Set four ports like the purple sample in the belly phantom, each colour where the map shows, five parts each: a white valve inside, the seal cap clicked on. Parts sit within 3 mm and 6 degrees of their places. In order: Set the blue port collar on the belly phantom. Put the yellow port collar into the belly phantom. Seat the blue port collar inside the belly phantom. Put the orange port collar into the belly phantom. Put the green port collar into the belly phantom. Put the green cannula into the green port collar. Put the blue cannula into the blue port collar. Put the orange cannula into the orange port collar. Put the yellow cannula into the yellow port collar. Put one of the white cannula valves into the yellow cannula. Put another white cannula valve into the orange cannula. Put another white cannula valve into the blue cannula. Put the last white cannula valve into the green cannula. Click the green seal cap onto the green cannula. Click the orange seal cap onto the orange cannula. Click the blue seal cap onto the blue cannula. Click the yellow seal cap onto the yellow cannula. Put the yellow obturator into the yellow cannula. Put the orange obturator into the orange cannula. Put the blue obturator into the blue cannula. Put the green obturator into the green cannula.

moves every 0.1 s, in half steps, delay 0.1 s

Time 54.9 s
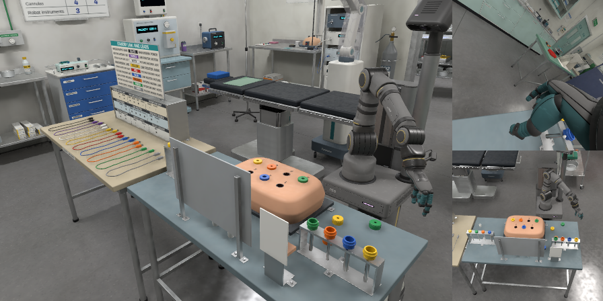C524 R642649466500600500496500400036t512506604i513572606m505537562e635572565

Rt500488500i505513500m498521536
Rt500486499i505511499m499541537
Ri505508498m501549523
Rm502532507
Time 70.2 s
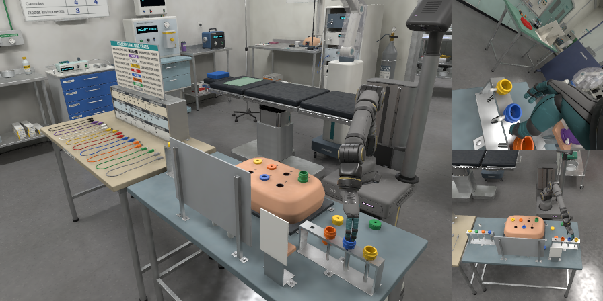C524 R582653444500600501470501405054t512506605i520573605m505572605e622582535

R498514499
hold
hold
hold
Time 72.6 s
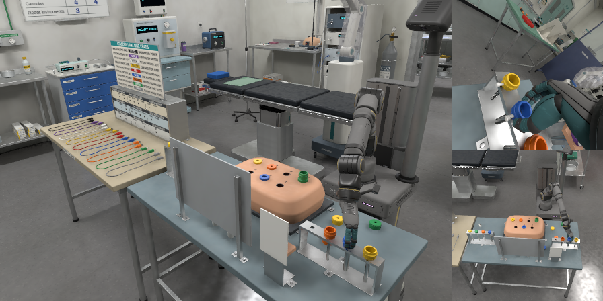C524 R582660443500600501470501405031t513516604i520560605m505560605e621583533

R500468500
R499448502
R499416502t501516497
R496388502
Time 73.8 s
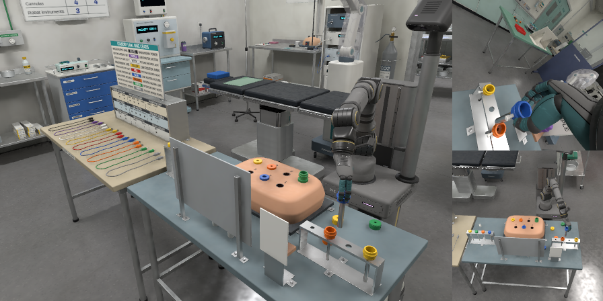C524 R577626454500600500470500405030t513517604i520560605m505560605e624576546

R430490632
R427492633
R429492634
R429492634
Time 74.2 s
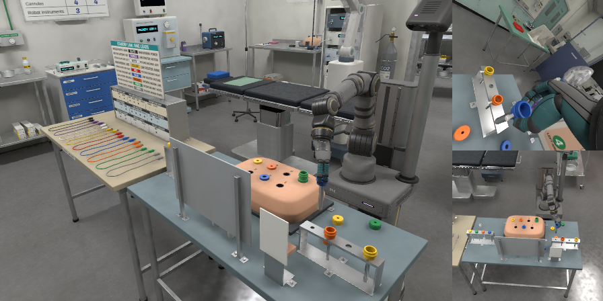C524 R567624475500600500470500405030t513517604i520560605m505560605e625573557

R429492634
R427494633
R429494631
R430494632
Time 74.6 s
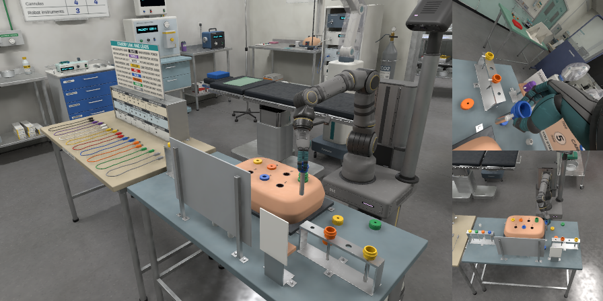C524 R556623495500600500470500405030t513517604i520560605m505560605e627572564

R430492632
R429492634
R427492633
R429494631
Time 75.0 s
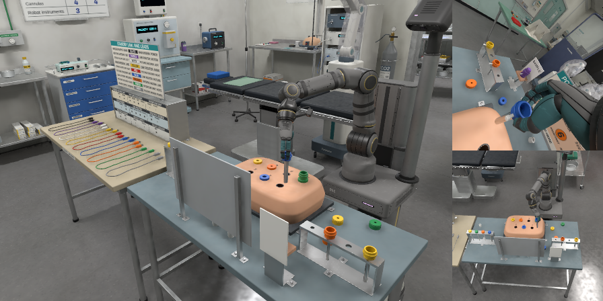C524 R546622515500600500470500405030t513517604i520560605m505560605e625572565

R433496625
R440498612e453512480
R453506587e459512482
R469514559
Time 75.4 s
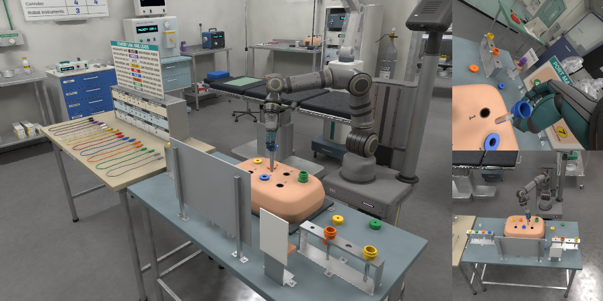C524 R536621535500600500470500405030t513517604i520560605m505560605e619574563

R484520533
R491522516
R496518505
R497514500
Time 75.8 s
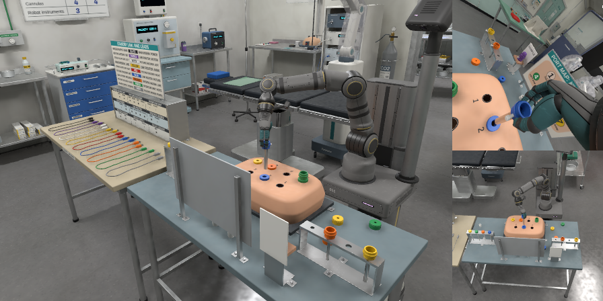C524 R532624543500600500470500405030t513517604i520560605m505560605e615575562

hold
hold
hold
hold
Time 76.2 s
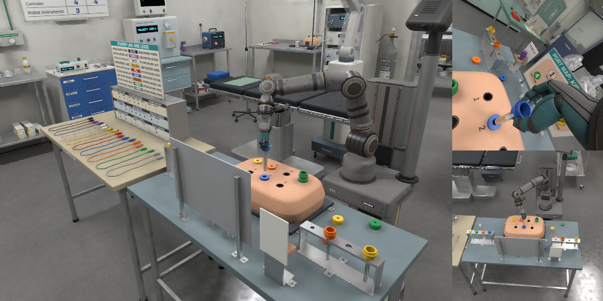C524 R532626543500600500470500405030t513517604i520560605m505560605e614575562

hold
R500500500
hold
R498504499
R498508496
R496512495
R496514495
R495514496
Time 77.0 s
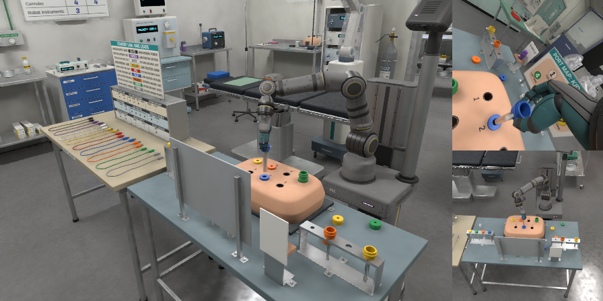C524 R532627543500600500470500405030t513517604i520560605m505560605e614575561

R495514496
R495514496
R497514498
R498514499
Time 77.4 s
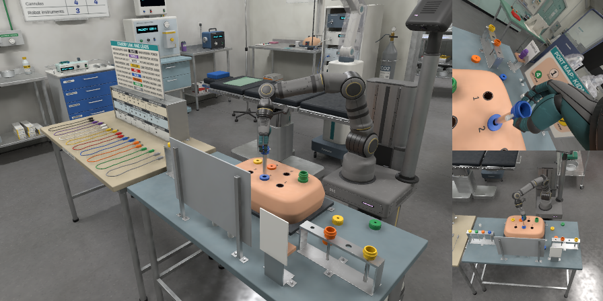C524 R531629542500600500470500405030t513517604i520560605m505560605e613575561

R498514499
R498514499
R498514499
R500514500
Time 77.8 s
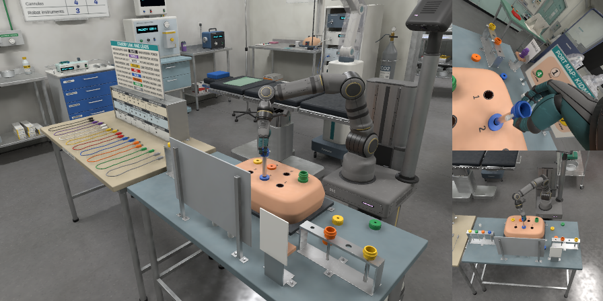C524 R531631542500600500470500405030t513517604i520560605m505560605e613575561

R500512500
R500510500
hold
hold
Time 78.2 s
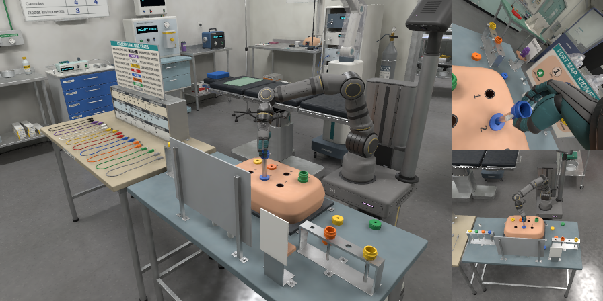C524 R531633542500600500470500405030t513517604i520560605m505560605e613575560

hold
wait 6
R500510500
R500524500
R500546500500498500500
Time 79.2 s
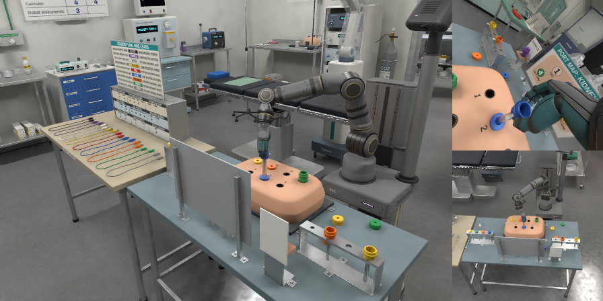C524 R531634542500600500470500405030t513517604i520560605m505560605e613575560

R500562500
R500576500499496502500
R500580500499496502500
R500574500
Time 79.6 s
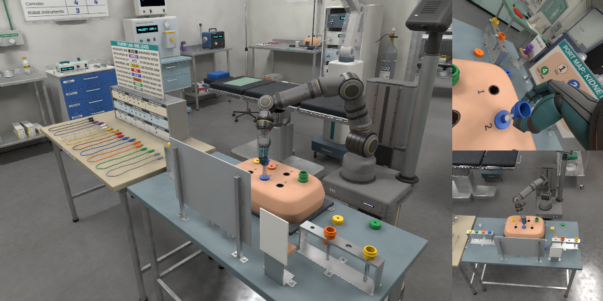C524 R531642542500600500471500404030t513517604i520560605m505560605e611576560

R500562500
R500544500500498500500
R500530500
hold
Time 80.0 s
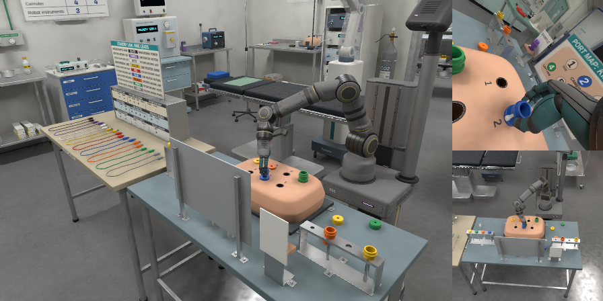C524 R531652542499600499472499404030t513517604i520560605m505560605e608578558

R500508500
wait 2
Rt501512498i499493499m500494499
R500500500t500504500i500498500m500498500
Rt500499500i500501500m500501500
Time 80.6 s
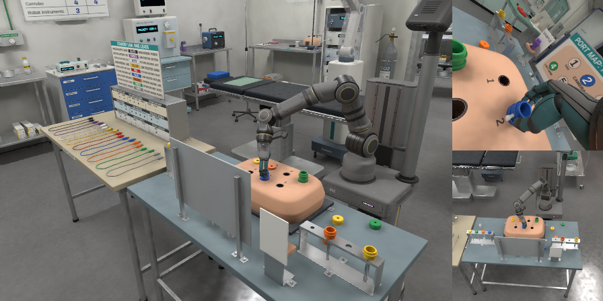C524 R531654542499600499473499404030t513517604i520560605m505560605e607578558

R500498500t500499500i500501500
R500490500t500498500i500502500m500502500
R500478497t500498500i500502500m500502500
R503462492t500495500i500506500m500506500
